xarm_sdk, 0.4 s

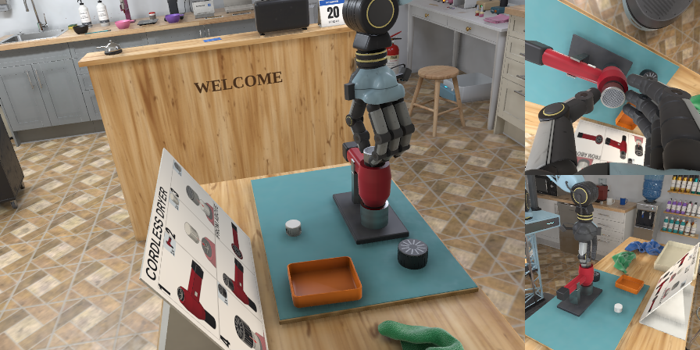R 695 -89 211, -3 4 -100, -50 86 5, 42, tips 0 -33 175, 30 32 178, 0 32 178, -30 31 178. Camera 861 810 634, 8 -88 -46, -99 -3 -10
arm.set_servo_cartesian([694.6, -89.3, 210.8, 176.9, -0.3, -149.9])
arm.set_gripper_position(232)
arm.move_thumb(0.0, -32.6, 175.4)
arm.move_index(30.3, 32.2, 177.8)
arm.move_middle(0.0, 32.2, 178.1)
arm.move_ring(-30.3, 31.4, 177.9)

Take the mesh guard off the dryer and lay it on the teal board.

arm.set_servo_cartesian([694.9, -89.5, 220.6, 176.9, -0.4, -149.9])
arm.set_gripper_position(134)
arm.move_thumb(0.0, -22.8, 172.6)
arm.move_index(30.3, 26.2, 176.3)
arm.move_middle(0.0, 23.8, 175.9)
arm.move_ring(-30.3, 25.3, 176.4)
